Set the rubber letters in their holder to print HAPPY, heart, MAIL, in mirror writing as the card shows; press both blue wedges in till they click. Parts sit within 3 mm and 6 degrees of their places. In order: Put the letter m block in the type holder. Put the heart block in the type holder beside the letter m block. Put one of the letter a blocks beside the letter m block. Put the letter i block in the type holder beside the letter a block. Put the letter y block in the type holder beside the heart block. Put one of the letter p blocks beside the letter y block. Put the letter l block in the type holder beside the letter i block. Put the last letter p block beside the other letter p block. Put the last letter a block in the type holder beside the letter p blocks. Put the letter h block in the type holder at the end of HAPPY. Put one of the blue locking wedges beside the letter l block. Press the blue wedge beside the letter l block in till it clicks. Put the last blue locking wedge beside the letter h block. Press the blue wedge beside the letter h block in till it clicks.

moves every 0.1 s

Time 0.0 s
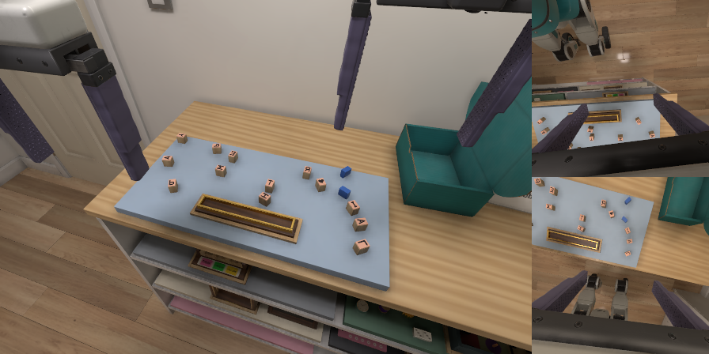C545 R540545313500600500597500477128e594491262 L446555310500600500403500523128e386490266

hold
B500500503
B500500510
B500500519
B500500529
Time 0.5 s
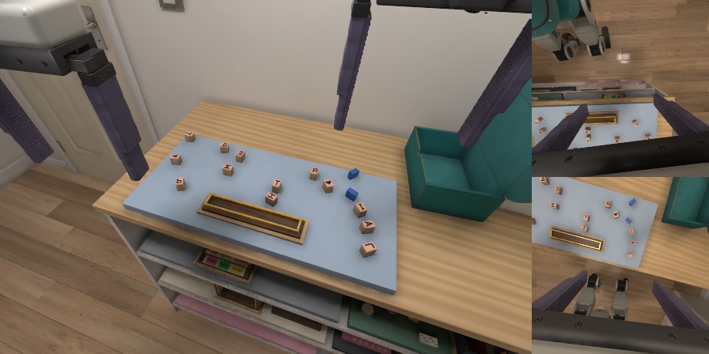C545 R540545313500600500597500477128e594491261 L446555310500600500403500523128e386490268

R499500500 L499500500 B500500539
B500500548
B500500556
L499500499 B500500562
R499500501 B500500568
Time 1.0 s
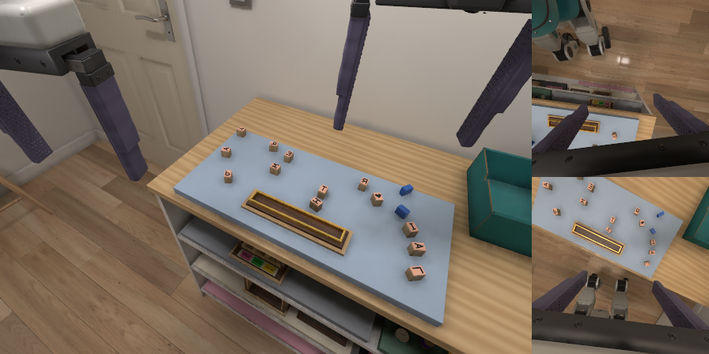C545 R540545314500600500597500477128e595491260 L446555310500600500403500523128e387490269

B500500573
B500500576
B500500579
B500500580
B500500580
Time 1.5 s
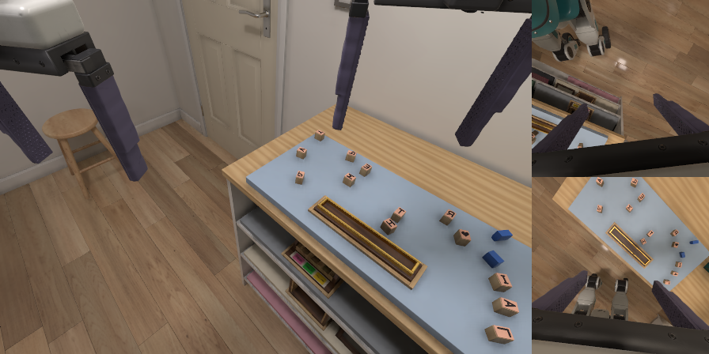C545 R540545314500600500597500477128e595491260 L446555310501600500403501523128e387490269

B500500579
B500500577
B500500573
L500500500 B500500568
B500500562
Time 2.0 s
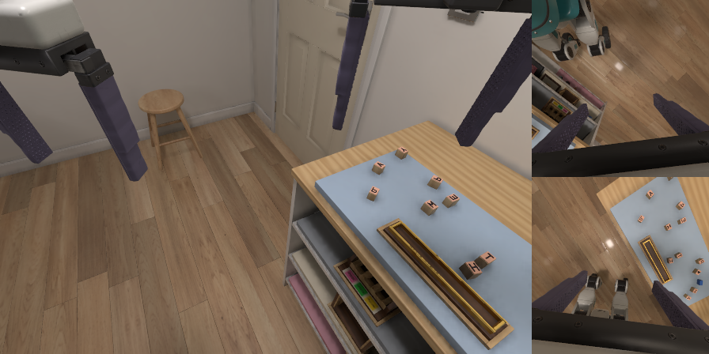C545 R540545314500600500597500477128e595491260 L446555310501600500403501523128e386490269

B500500555
B500500547
R501500499 B500500539
L501500500 B500500530
B500500520
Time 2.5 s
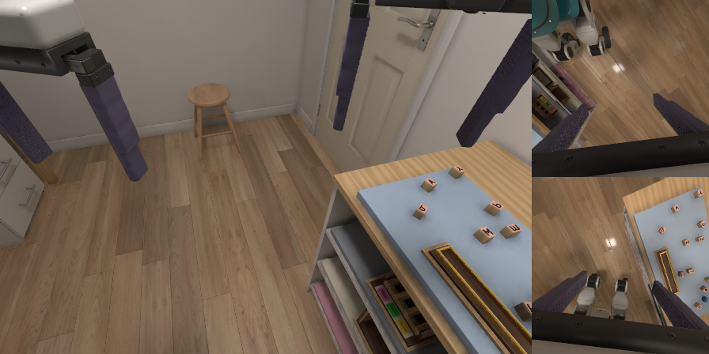C545 R540545313500600500597500477128e594491262 L446555310501600500403501523128e386490267

L501500501 B500500510
R501500500 L501500501 B505500506
B516500511
B531501522
B545501533
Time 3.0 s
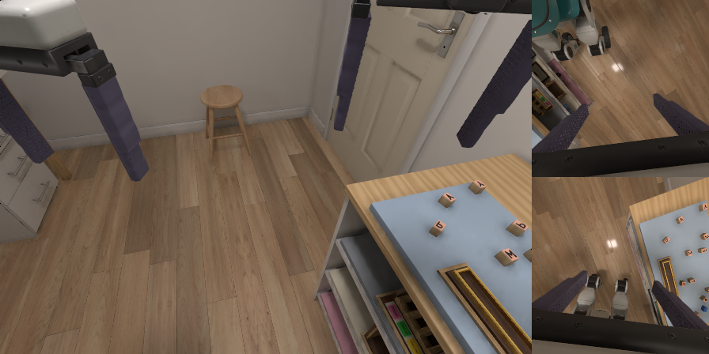C545 R540545314500600501597500477128e594491259 L446555311500600501403500523128e386490266

L499501502 B553502539
B556502541
R499500500 B553502539
B545501533
B533501525
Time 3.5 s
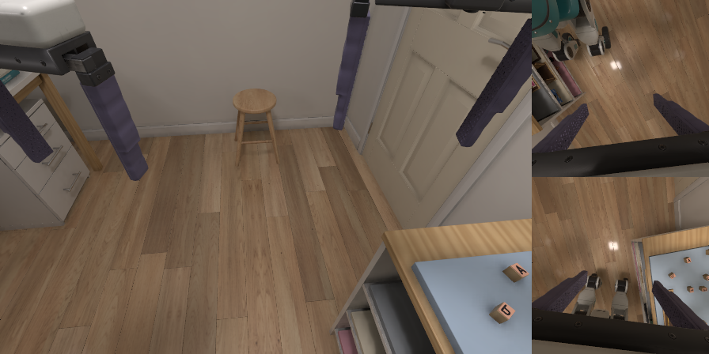C545 R540545313500600500597500477128e594491259 L446555310500600500403500523128e385490265

B518501514
R501499497 L500499498 B505500502
B499500491
R501499499 B499500483
B500500475
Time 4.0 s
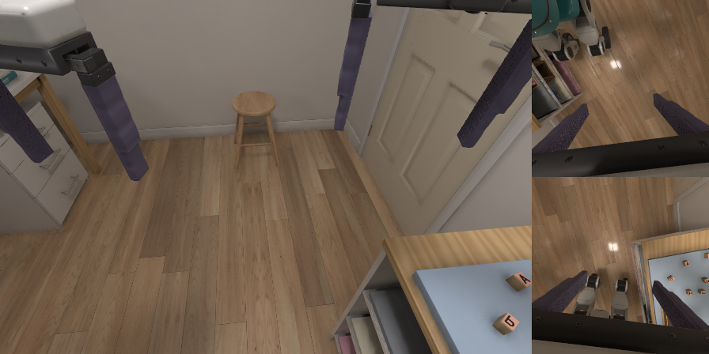C545 R541545314500600500597500477128e594491263 L446555310500600500403500523128e385490265

R500500501 L501501502 B501500467
B502500458
B503500451
R501501500 B503500444
B503500439
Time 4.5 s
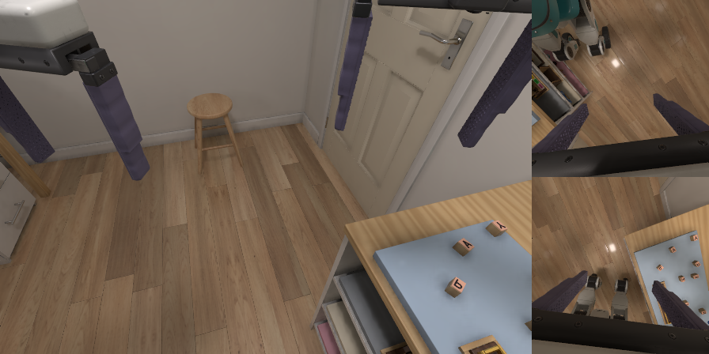C545 R541545313500600500597500477128e593491264 L447555311500600500403500523128e385490264

R501500500 B502500433
B502500428
L501500500 B503499424
B503499422
B503500420
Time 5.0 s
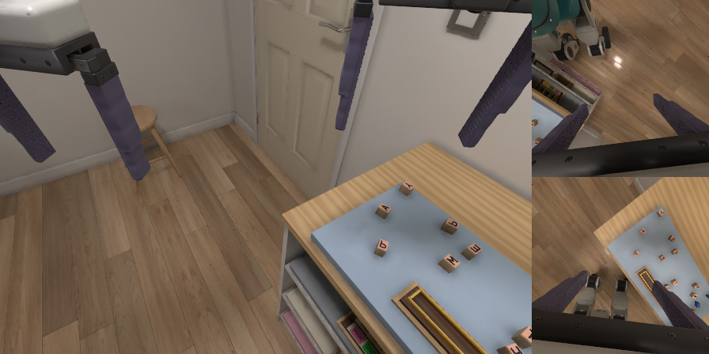C545 R541545313500600500597500477128e593491265 L447555311500600500403500523128e384489263

B503500418
B503500418
B503500419
B503500421
B502500423
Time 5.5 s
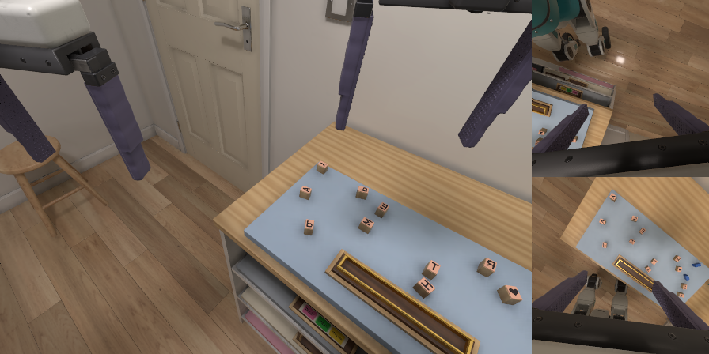C545 R541545313500600500597500477128e593491265 L447555311500600500403500523128e385489263

B502500427
B502499432
B503499437
B502500442
B502500449
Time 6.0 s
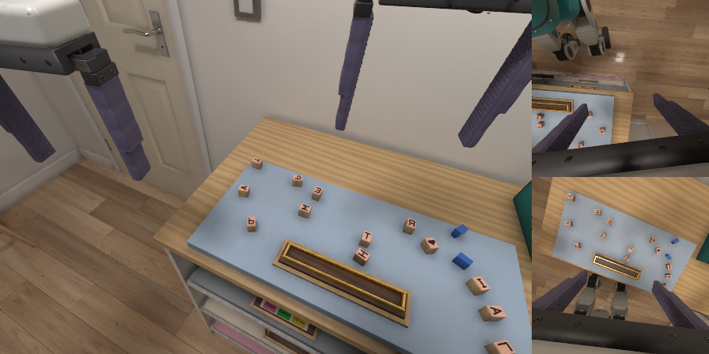C545 R541545313500600500597500477128e593491264 L447555311500600500403500523128e385489264

L499500499 B502500457
B501500464
R499500500 L499500500 B501500472
B501500481
B500500490
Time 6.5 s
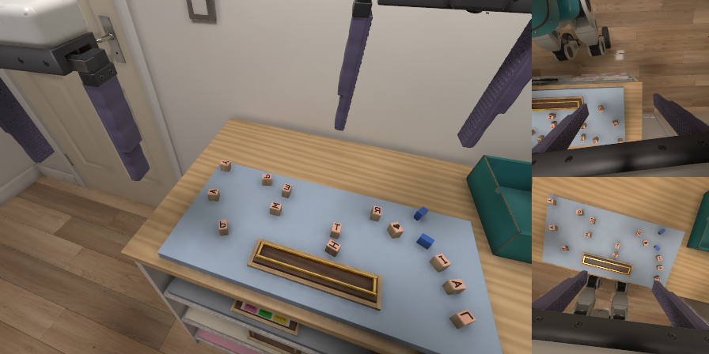C545 R541545313500600500597500477128e594491263 L447555311500600500403500523128e385490266

R499500501 L499500500
hold
hold
hold
hold
hold
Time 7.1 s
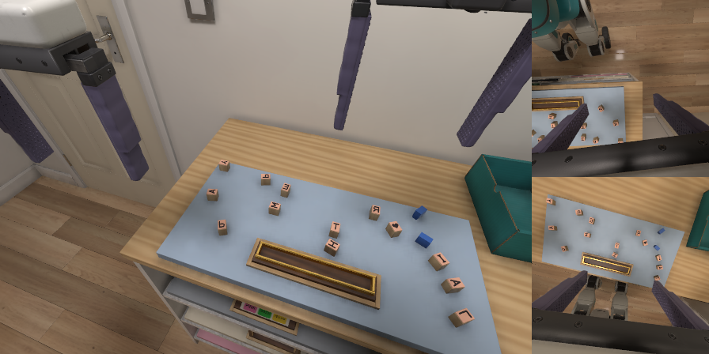C545 R540545314500600500597500477128e594491262 L446555310500600500403500523128e386490266

hold
L499500500500499500500
L497500500499498499500
L494499499499496497500
L492499499498494496500e492506492
L491500498498492496500e492505490
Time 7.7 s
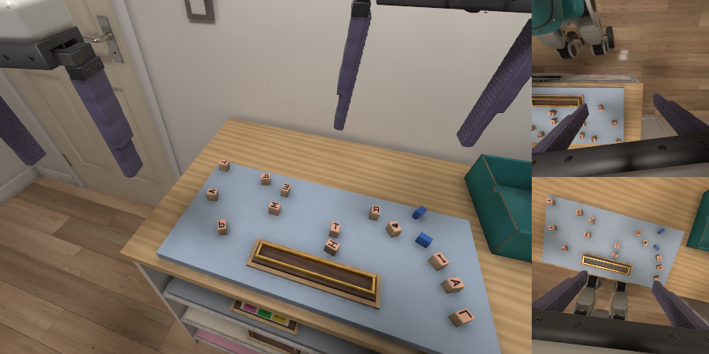C545 R540545314500600500597500477128e594491262 L444555310504600498402504517128e383492264

L490500498497491494500e489509489
L489500497496490493500e486513488
L488501497495489492500e486515488
L489502496494488491500e485518488
L491503495493488489500e484522489
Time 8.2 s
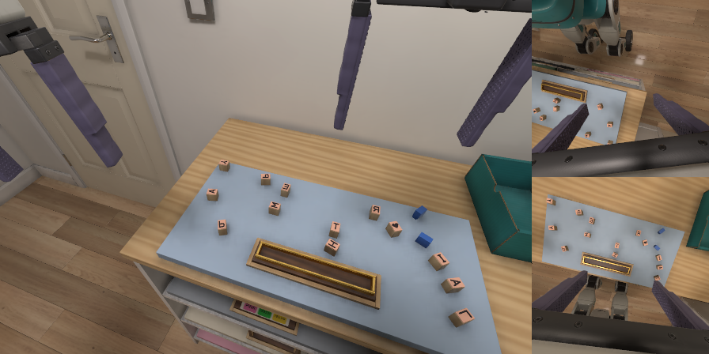C545 R540545313500600500597500477128e594491262 L438555309520598493402519497128e376500258

L493504494492489488500e485525490
L496505493491489487500e486527491
L500506493490490486500e487530494
L504507493489492485500e489532498
L507507494488494485500e491534502
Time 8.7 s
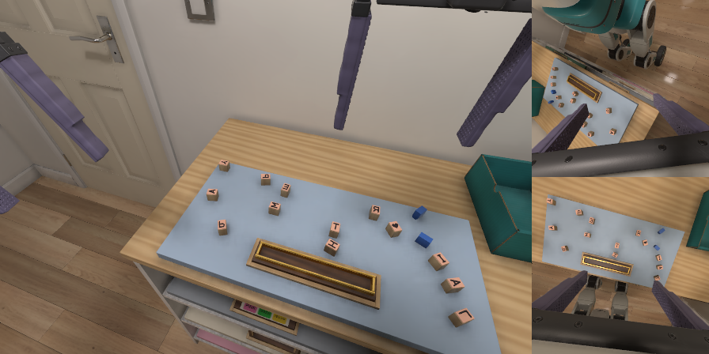C545 R540545314500600500597500477128e594491262 L437558305547587483413542473128e368516254

L512506493487496485500e494535507
L516506493487498486500e497534511
L519506495487500487500e499535516
L522506498488503488500e504537521
Re500499500 L524508502490505489500e508533527
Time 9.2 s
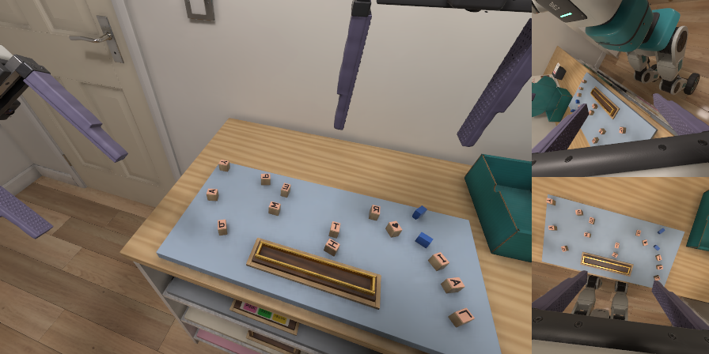C545 R540545313500600500597500477128e594491262 L446561303567565465427554460128e367535261

L526511506493507492500e511528530
L529513512498508496500e516522535
L531518517502508499500e521516539
L531520520506509501500e523510538
L531521523509510504500e526504538
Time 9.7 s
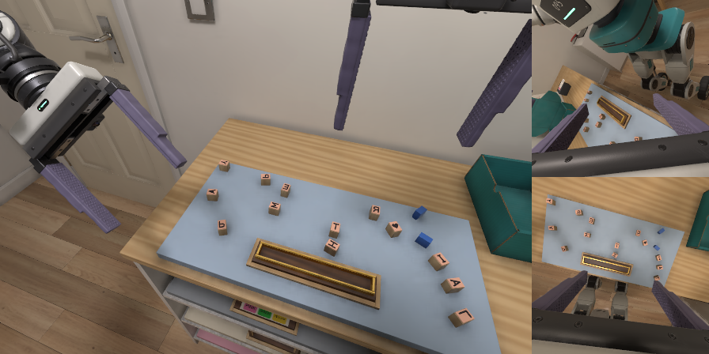C545 R540545313500600500597500477128e594491262 L462569309565560453425558470128e377546281

L531521525511510507500e529497538
L529521526513510509500e530488536
L526519526515509510500e529484531
L522515526516509511500e529481527
L518512527516509512500e529477524
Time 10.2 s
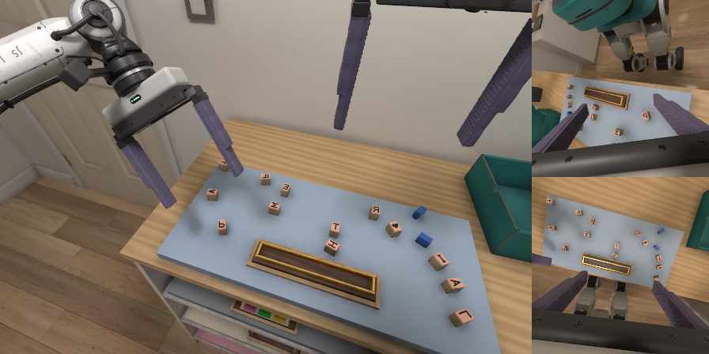C545 R540545314500600500597500477128e594491262 L477580323544580459412548499128e394540300

L514509528516509512500e528475519
L511506528516508512500e526473515
L507503527516507512500e525473512
L504499526515506512500e522475508
L501497525514505511500e521475506
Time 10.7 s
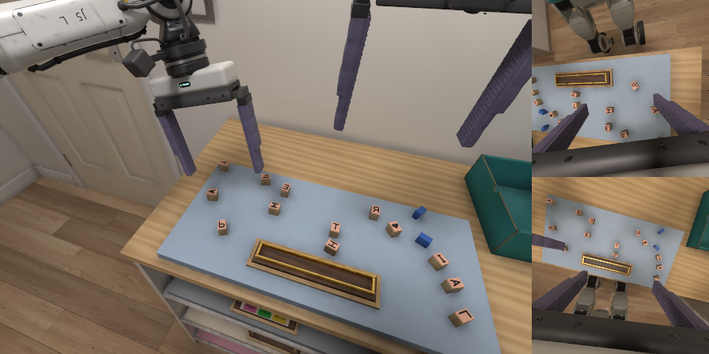C545 R540545314500600500597500477128e594491262 L482582338518596479406523523128e409526309

L500495524513504510500e518479504
L499494521511504509500e516481502
L499494517509503507500e513484501
L499494514507502506500e510487500
L499495510505501504500
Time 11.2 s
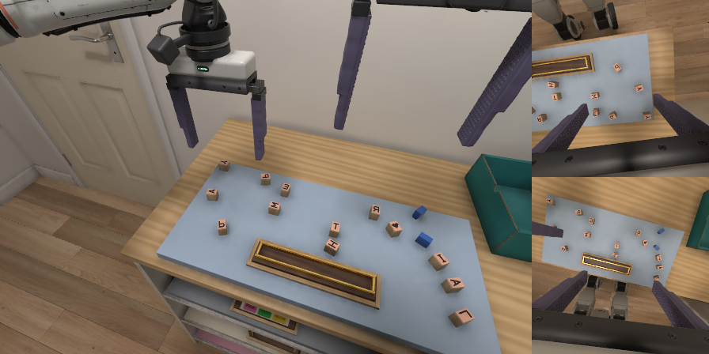C545 R540545313500600500597500477128e594491262 L482579348502600497405503532128e417517310

L499497505503501502500
L499499502
hold
hold
hold
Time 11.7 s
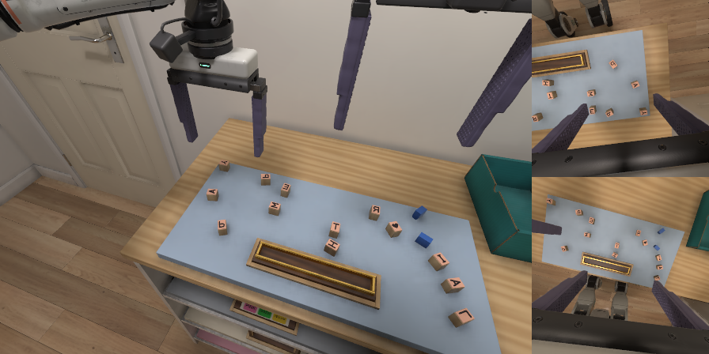C545 R540545313500600500597500477128e594491262 L482579350500600500406500533128e418516310

R506506500500500500460 L502502500500500500460
R514515500500501500460 L505504501500500500460
R527529501500502500460 L510508502500500500460
R538540501500502500460 L514512502
R543546501500503500460 L516514502501500501460
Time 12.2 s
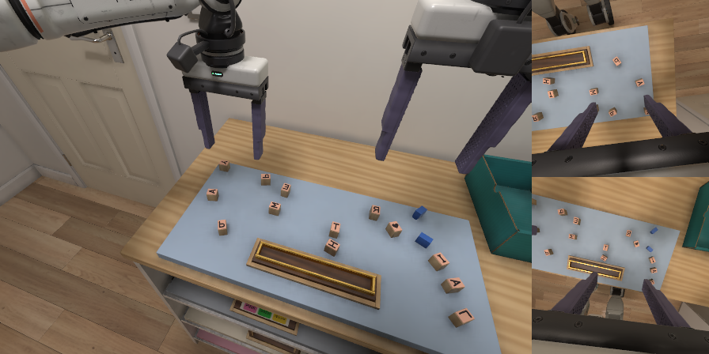C545 R554559314500600500597500474088e603497260 L486583351500600500406500533081e421517311

R544546501500503500460e530522487 L516514502501500500460
R544546501500503500460e526521486 L515514502500500500464
R543545501500503500460 L514513503
R543546502500502500473 L516513503
R541543502500502499500 L515513503
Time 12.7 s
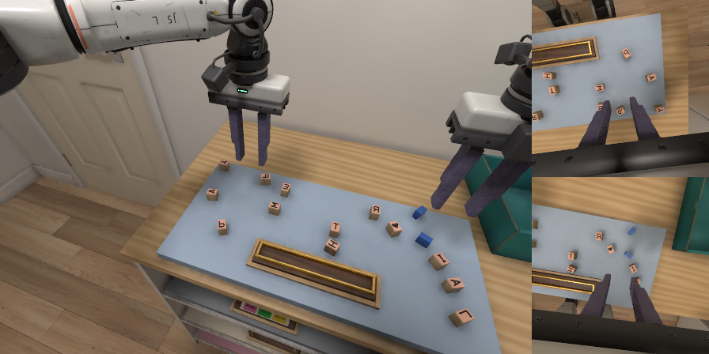C545 R577585314499600500595500469038e618510253 L495590352499600500406500533038e429520314

R531533500500502499500 L511510502
R519520500 L506506501
R508508500
R503502500 L501500500
hold
hold
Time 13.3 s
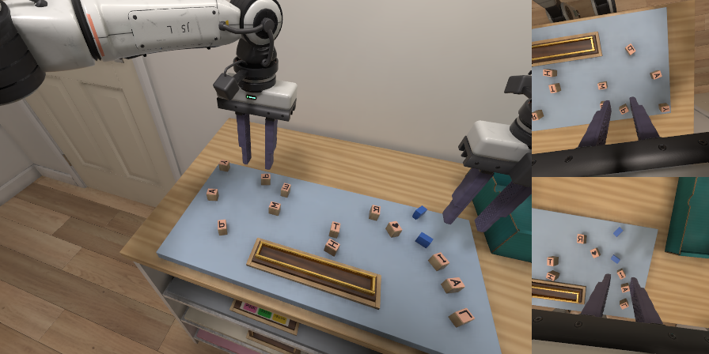C545 R585592314500600500595500468038e622516250 L497592352500600500406500533038e433522314

L501502499501492500500
L502504498501482500500
L503507497500467500500e501496499
L504510495500453499500
L505511494500447499500
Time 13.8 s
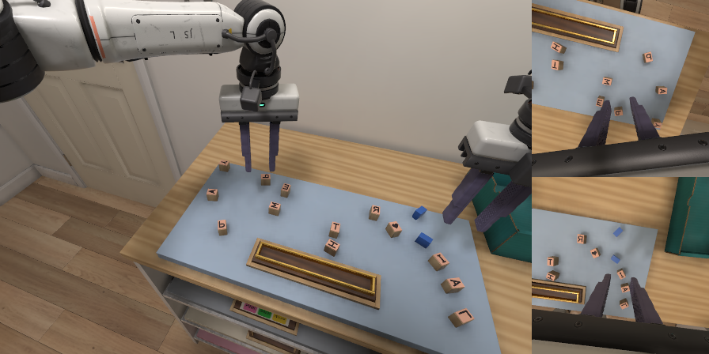C545 R585592314500600500595500468038e622516250 L499595351500600501401500486038e433521314

L505512494499446500500
L506511494499445500500
L506511494500445500500
L506511494501446500500e505498500
L505512494500446500500e504496499
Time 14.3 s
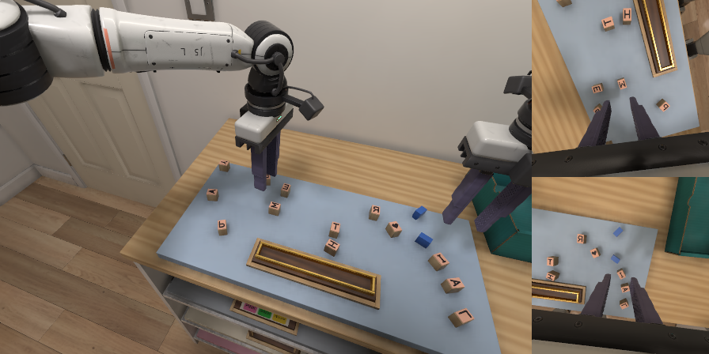C545 R585592314500600500595500468038e622516250 L502601348499600500460500408038e436521315

L505511494500445499500
L506511495500445499500
L506511495500446500500
L506511494500446500500
L506507494500445500500
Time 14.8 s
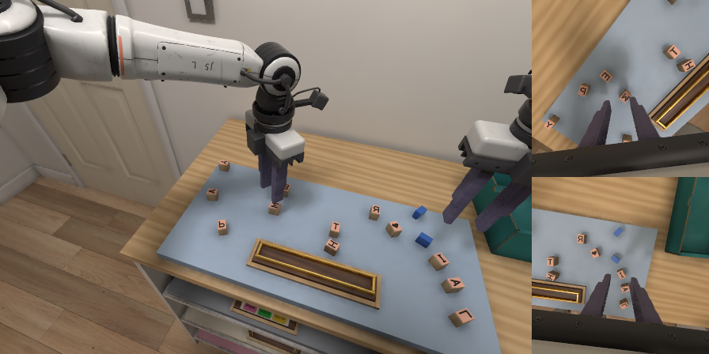C545 R585592314500600500595500468038e622516250 L505608345500600500558500418038e438521315

L505505494500448500500e505492498
L504507496501461500500
L502509498500476500500
L501507499500488500500
hold
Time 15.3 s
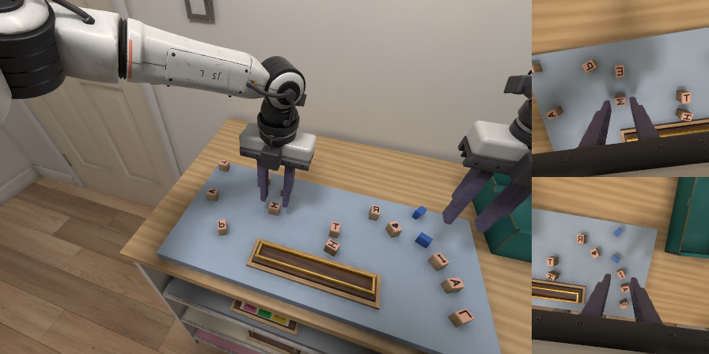C545 R585592314500600500595500468038e622516250 L506611343500600500595500468038e441520314

hold
hold
L500508501
L500515501
L500516500
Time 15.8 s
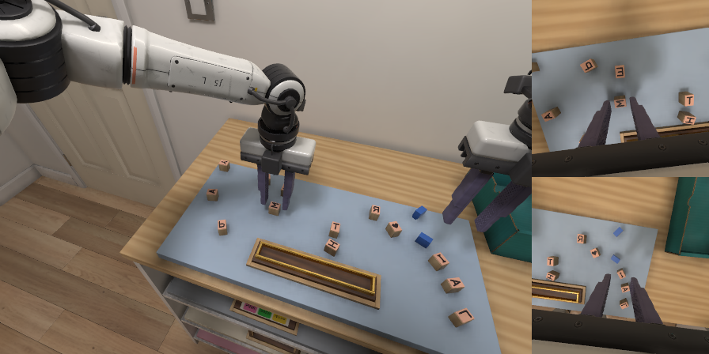C545 R585592314500600500595500468038e622516250 L506615343500600501595500468038e442521315

L500512500
L499507500
hold
hold
hold
L500500500500500500476
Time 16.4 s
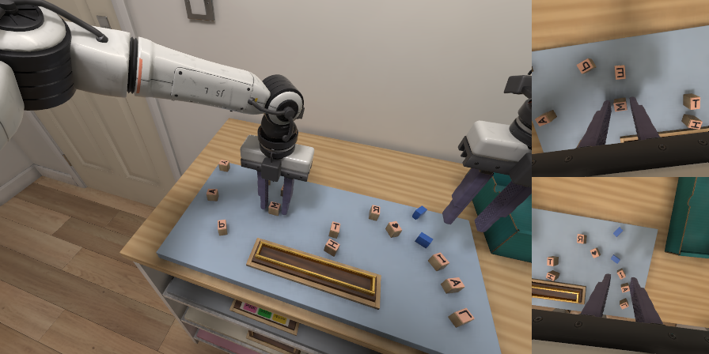C545 R585592314500600500595500468038e622516250 L506618343500600501595500468038e442523315

hold
hold
hold
hold
hold
R498501501500503500500 L500493500
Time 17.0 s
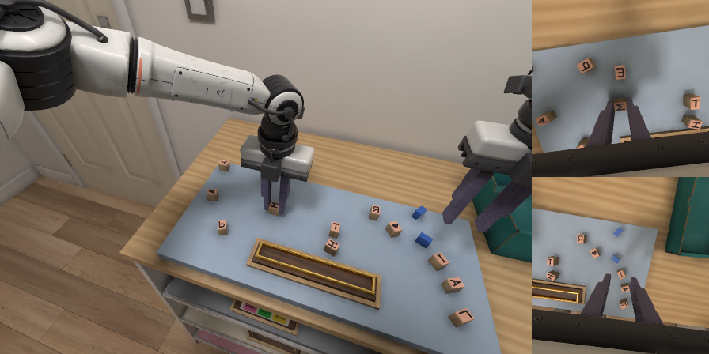C545 R585592314500600500595500467038e622516250 L506618343500600500595500468023e442523315

R497504503500507500500 L500482500
R494509507500513500500 L501475497500504500500
R490514511500522500500e491500513 L503476491499512500500
R486518513500527500500e488500517 L507479481499526500500
R486519513500529500500e488502517 L510485468500543500500
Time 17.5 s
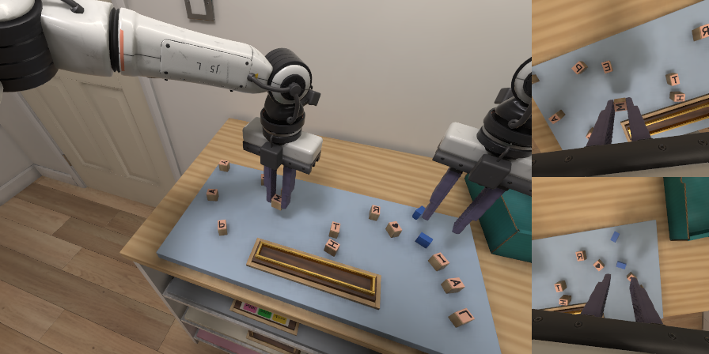C545 R579599319500600499577499436038e618516256 L509606337500600500582500442023e440518314

R486519514501529500500 L513490460500553500500
R486519514501529500500 L513496458499556500500
R486517514501529500500 L513500458499557500500
R487513514501529500500 L513502458499557500500e510501500
R489512512501525500500 L512504464500548500500
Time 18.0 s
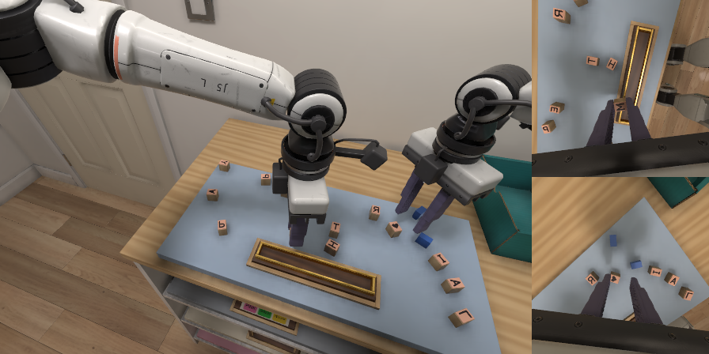C545 R572608327500600500532500405038e611519265 L515605314500600500490500401023e443516314

R492513507500517501500 L508505476500533500500
R495511504500509501500 L505505487499518500500
L502502495499507500500
hold
L500500500
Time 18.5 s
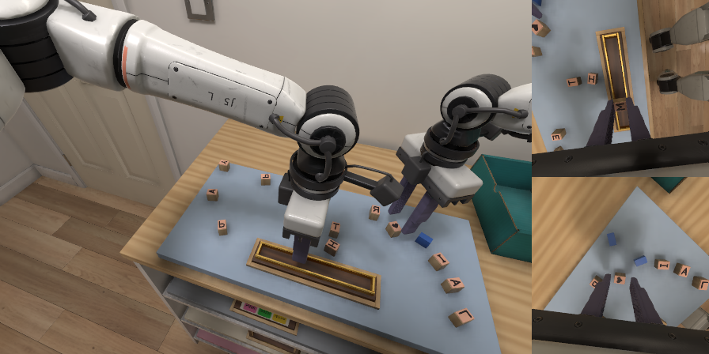C545 R570611328500600500521500402038e609521268 L517606309500600500467500406023e445518314

hold
L500504500
L500511500
L500515500
L500516500
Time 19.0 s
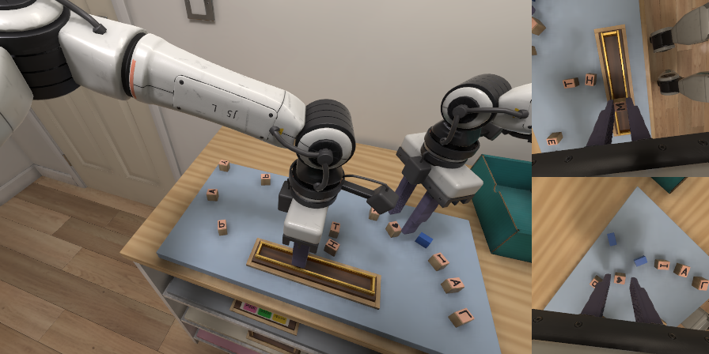C545 R570611328500600500521500402038e609521268 L517611309500600500467500406023e446520314

L500514500
L500509500
L500504500500500499500
hold
hold
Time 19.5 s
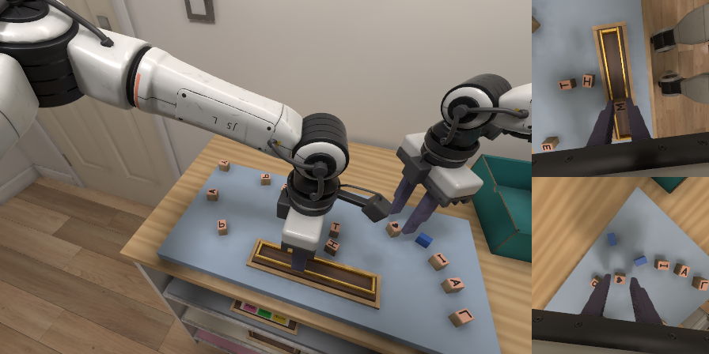C545 R570611328500600500521500402038e609521268 L517615309501600500467500406023e446522315

hold
L500500500500500500515
hold
hold
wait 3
R500504500500501500500 L500495500
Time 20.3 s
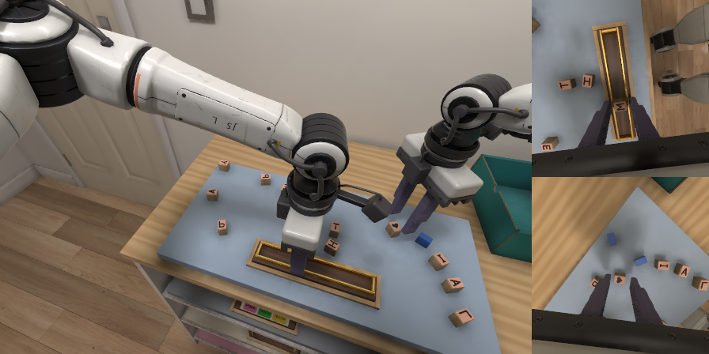C545 R570611328500600500521500402038e609521268 L517615309501600500467500406038e446522315

R500512501500502499500 L500486500
R499516501500502499500 L497482503500496500500
R499514500 L490485509500489501500
R500509500 L478490520500477501500
Re499499500 L464493532500462500500e466492497
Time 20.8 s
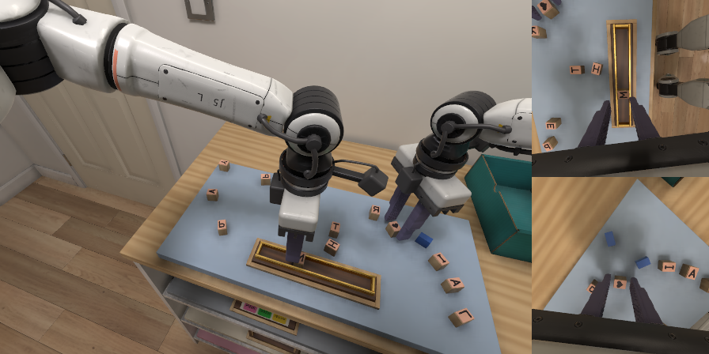C545 R570618329500600500519500402038e608524269 L512607314500600500485500401038e440518314

L455496540500452500500e459493495
L453497542500449500500e459495493
L453499542500449500500e464497492
L453501542500449500500
L453503542500449501500
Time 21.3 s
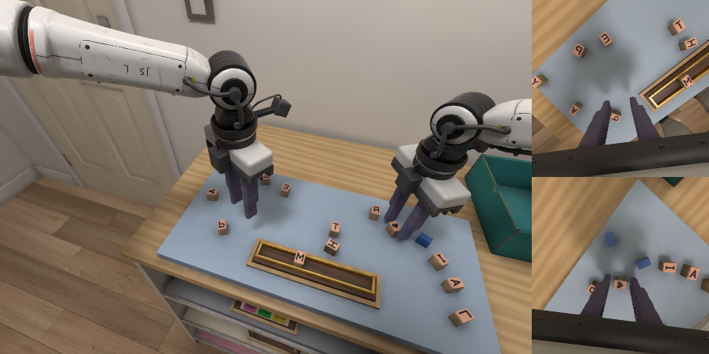C545 R570618329500600500519500402038e607523269 L487606336501600500571499430038e420516310

L453504542500449501500
L460508535500457501500
L472514524500470501500
L486513513500484500500
L495507505501494500500
